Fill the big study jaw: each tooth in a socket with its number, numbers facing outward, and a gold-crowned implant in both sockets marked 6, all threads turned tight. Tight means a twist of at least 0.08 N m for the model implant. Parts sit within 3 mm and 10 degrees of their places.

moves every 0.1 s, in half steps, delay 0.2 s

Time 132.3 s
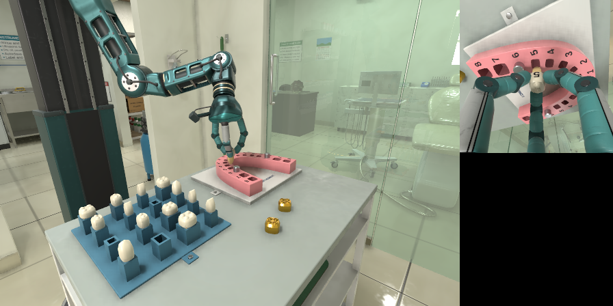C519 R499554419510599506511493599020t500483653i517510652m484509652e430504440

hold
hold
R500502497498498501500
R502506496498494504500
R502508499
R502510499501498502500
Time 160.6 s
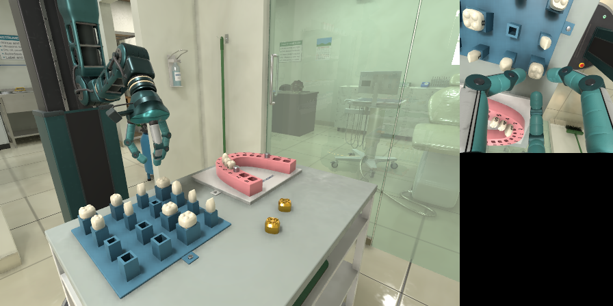C519 R447549388501600501451500587033t500475652i521512652m479512652e393510447

R495550494
R500542500
R500536500
R500528500
R500518500
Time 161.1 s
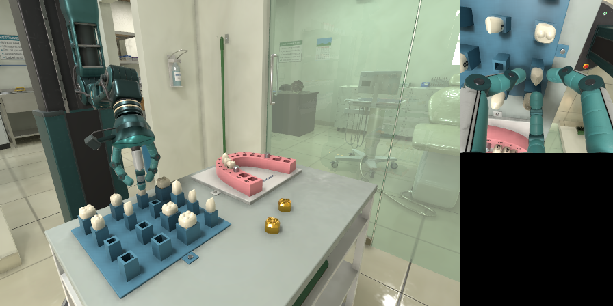C519 R443563384500600501456500590033t500475652i521512652m479512652e392510449

R500508500
R500502500
hold
hold
Rt500503500i497498500m503498500
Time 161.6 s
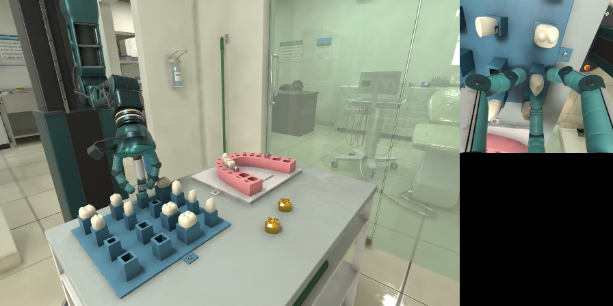C519 R443565385500600500456500590033t500475652i521512652m479512652e391510449

Rt500504500i496498500m504498500
Ri496498500m504498500
Rt500504500i496497500m504498500
Rt500504500i496497500m504498500
Rt500504500i496497500m504498500
Rt500504500i495497500m504498500
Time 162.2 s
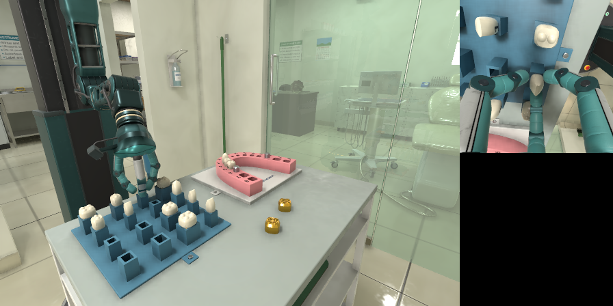C519 R443565384500600500456500590020t500481652i516509653m484509652e391510449

Rt500504501i499500500m501500500
Rt500503499i494497497m505497498
Rt500507496i488493493m511493494
Rt500512493i483490489m517490489
Rm516491490
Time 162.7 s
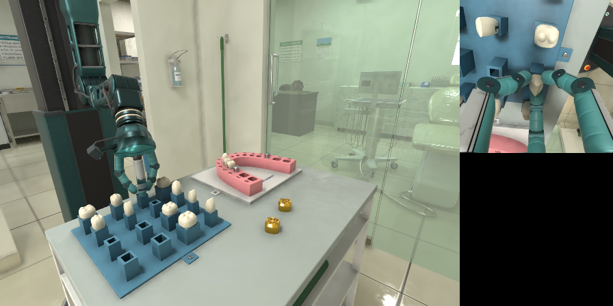C519 R443565384500600500456500590015t500484652i514508653m486508653e391510449

R500496500
R500484500t500510495i484491491
R500468500
R500450500
R501436502
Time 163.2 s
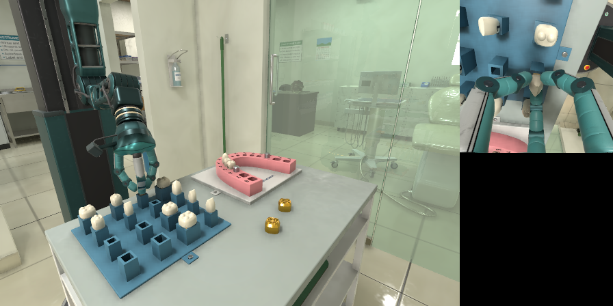C519 R443562384500600500456500590014t500484652i513508652m487508652e391510449

R509424508
R522424521500494500500
R546446545501486502500
R568472566501482502500
R578490576500480500500
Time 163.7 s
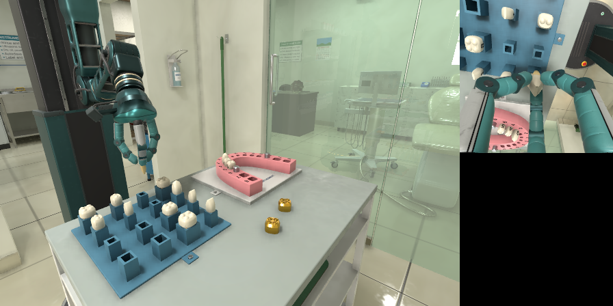C519 R448544390500600500452500588014t500485652i513508652m487508652e394510446

R580496579500478500500
R579500578502478499500
R579502578503478500500
R578500576503478500500
R578500576502478499500
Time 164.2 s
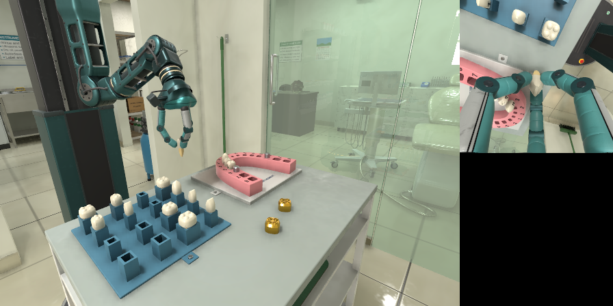C519 R470542411500600499435500576014t500485652i513508652m487508652e400510442

R579502578502478499500
R577504575502480499500
R568510566502482499500
R555520554502484499500
R534532534502490499500
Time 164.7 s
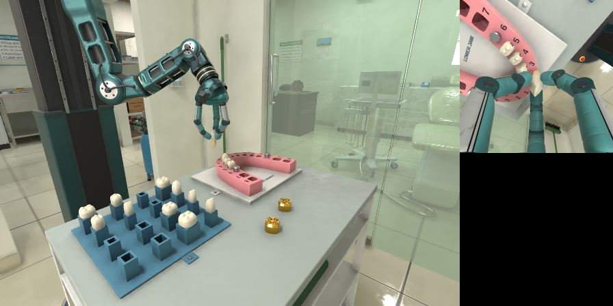C519 R490543431499600499422500562014t500485652i513508652m487508652e415508443

R519540518502494499500
R508538507
R501530502
R499522498
R499516498
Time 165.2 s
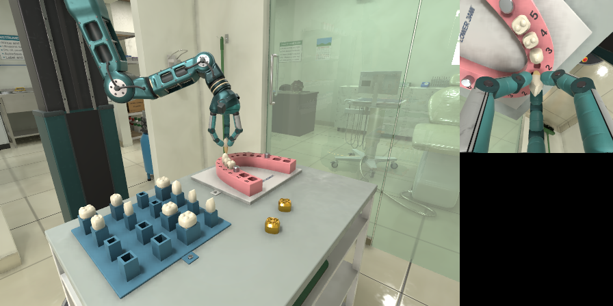C519 R496553436500600500418500558014t500485652i513508652m487508652e417508444

R500508500
hold
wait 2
R497502500
R496506498502496499500
R497510500t500511494m515492491
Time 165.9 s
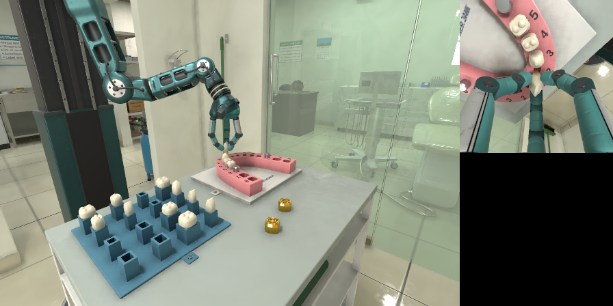C519 R495555436500600500418500557014t500485652i513508652m487508652e416508444

R500510500
R500510500
R500510500
R500512500
R500512500
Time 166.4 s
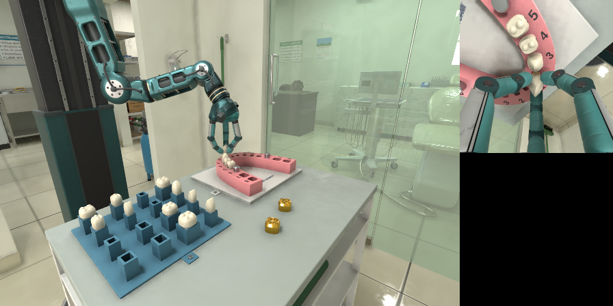C519 R495558436500600501417500556014t500485651i513508652m487508652e415508444

R500512500
R500510500
R500510500
R500512500
R500512500
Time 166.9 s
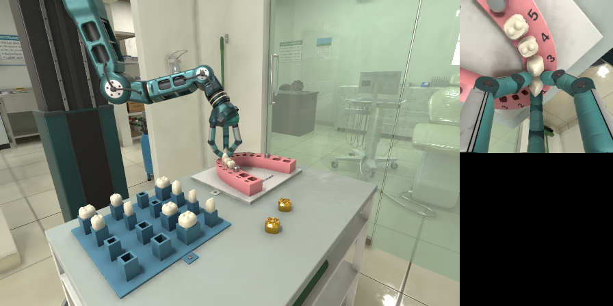C519 R495561436500600501417500556014t500485651i513508652m487508652e414508444

R500510500
R500508500
hold
R500502500
hold
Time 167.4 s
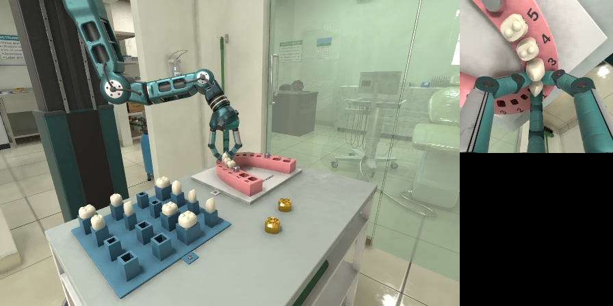C519 R495563436500600501417500556014t500485651i513508652m487508652e414508444

hold
R499500498t500507497i490495495m509495495
Rt500501499i498499499m502499499
R500498500t500499500i501500500m499500500
Rt500499500i501501500
Rt500498500i501501500m499501500
Ri501501500m499501500
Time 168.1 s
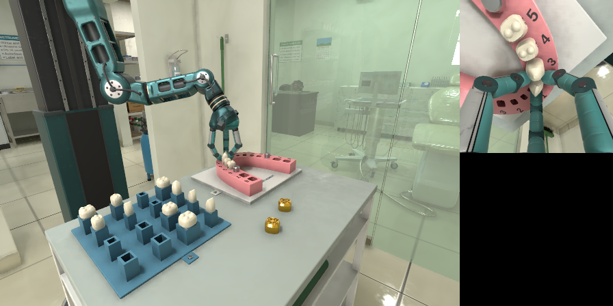C519 R495563436500600501417500556018t500483652i515509653m485509652e414508444

hold
Ri501501500m499501500
R500496500t500499500i502501500
R500484500m498501500
R500470500t500497501i503502500m497502500
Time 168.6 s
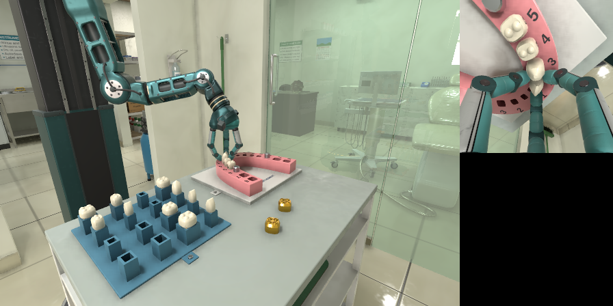C519 R495562436500600501417500556022t500481652i517510653m483510652e414508444

R499454498t500495501i504502500m496502500
R498442491500502500500
R490444462500510500500
R478456430500518500500
R470476407498522501500
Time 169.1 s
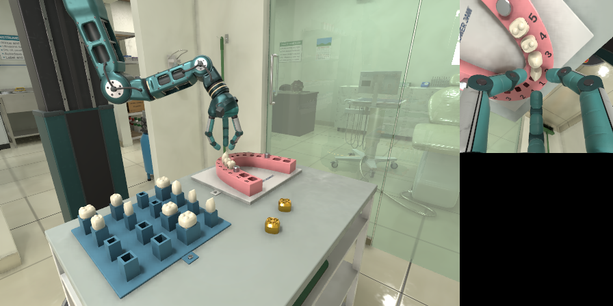C519 R493549431501600501420500560031t500476653i521512653m479512652e415508443

R467490394498524501500
R466498389498526501500
R466500389498528501500
R467500391498528501500
R467502391498526501500
